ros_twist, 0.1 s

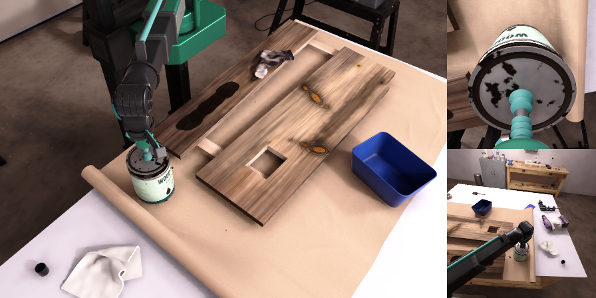R 502 -558 142, 0 0 -100, 0 -100 0, 0. Camera 1034 -892 885, -41 49 -77, 77 64 0

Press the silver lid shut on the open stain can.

twist: {linear: {x: -0.002, y: -0.002, z: -0.045}, angular: {x: 0.00, y: 0.00, z: 0.00}}
gripper: {position: 0.000}
